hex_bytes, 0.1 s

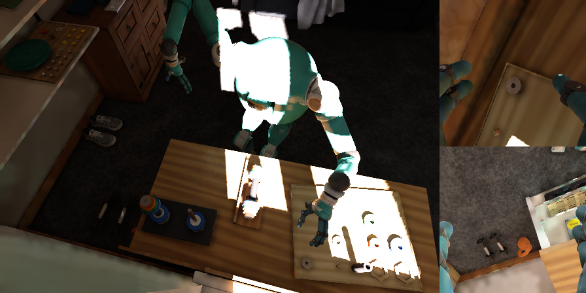R -262 991 917, -1 100 1, 82 1 -57, 126, tips 0 -75 146, 12 74 147, -12 74 147. L 296 1015 164, -42 64 -64, -25 60 76, 86, tips 0 52 145, 12 -51 146, -12 -52 146. Base. Camera 1181, -4 88 48, 100 4 0

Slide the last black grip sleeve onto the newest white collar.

80080080080080080000080080080080080080080080080070D76D7D484081A69A50C800800800800800800800800800800800800
